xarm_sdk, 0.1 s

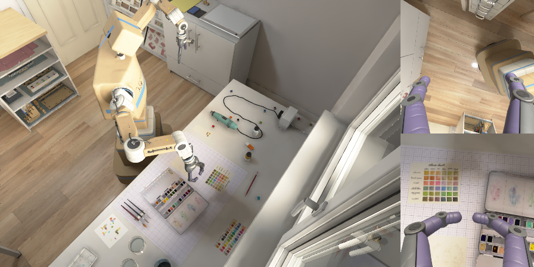R 409 -590 94, 32 -27 -91, -65 -76 0, 16, tips 0 -17 130, 0 16 131. L 370 291 192, 0 0 -100, -34 -94 0, 126, tips 0 75 146, 0 -74 147. Base. Camera 332 -1162 1406, 7 54 -84, 100 -9 2
right.set_servo_cartesian([408.9, -590.1, 94.4, -179.8, -24.9, -40.5])
right.set_gripper_position(106)
right.move_thumb(0.0, -16.7, 130.0)
right.move_index(0.0, 15.6, 130.9)
left.set_servo_cartesian([369.8, 290.9, 191.9, -179.9, 0.0, -20.0])
left.set_gripper_position(850)
left.move_thumb(0.0, 74.6, 146.0)
left.move_index(0.0, -74.1, 146.5)
base.move(0.0, 0.0, 0.0)

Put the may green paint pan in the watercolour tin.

right.set_servo_cartesian([409.0, -590.3, 94.3, -179.8, -24.9, -40.5])
right.set_gripper_position(107)
right.move_thumb(0.0, -16.6, 130.3)
right.move_index(0.0, 15.7, 130.8)
left.set_servo_cartesian([369.9, 290.9, 191.8, -179.9, 0.0, -20.0])
base.move(38.3, 8.7, 6.0)
